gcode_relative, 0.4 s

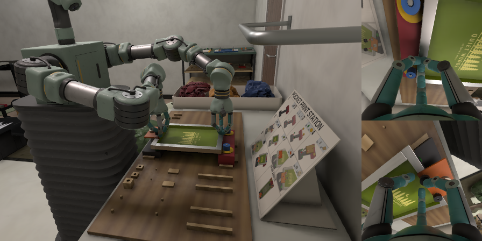R 369 -5 110, 1 1 -100, -45 89 0, 25, tips 0 -25 146, 7 8 138, -22 13 146. L 625 49 97, 0 0 -100, -81 -59 0, 0, tips 0 4 146, 5 -5 146, -5 -5 146. Base. Camera 661 -829 521, -21 90 -39, 98 21 -6

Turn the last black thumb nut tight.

T1 G91 G1 X-0.4 Y0.1 Z-0.1 A-0.1 B-0.3 C9.9 S24.1
T1 M100 (thumb) 0.0 8.3 0.1
T1 M100 (index) -10.1 -6.0 -0.3
T1 M100 (middle) 6.6 -3.6 -0.2
T2 G91 G1 X-0.2 Y0.3 Z0.2 A0.0 B0.0 C0.0 S23.2
